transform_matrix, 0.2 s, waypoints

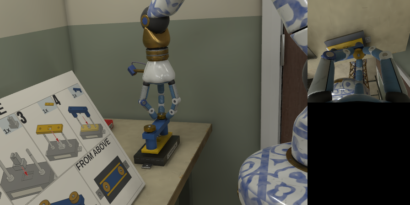R 461 -171 98, 0 0 -100, -71 -70 0, 27, tips 0 -21 145, 19 9 147, -17 12 147. Base. Camera 153 714 408, 33 -90 -29, -94 -33 -7
matrix: 0.702 -0.712 -0.001 0.461 -0.712 -0.702 0.002 -0.171 -0.002 -0.001 -1.000 0.098; gripper: 0.027; thumb: 0.000 -0.021 0.145; index: 0.019 0.009 0.147; middle: -0.017 0.012 0.147
base: 0.000 0.000 0.000

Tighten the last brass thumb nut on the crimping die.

matrix: 0.794 -0.562 0.229 0.462 -0.564 -0.823 -0.066 -0.167 0.226 -0.077 -0.971 0.154; gripper: 0.064; thumb: 0.000 -0.042 0.147; index: 0.036 0.020 0.147; middle: -0.036 0.021 0.147
base: -0.001 0.000 0.000
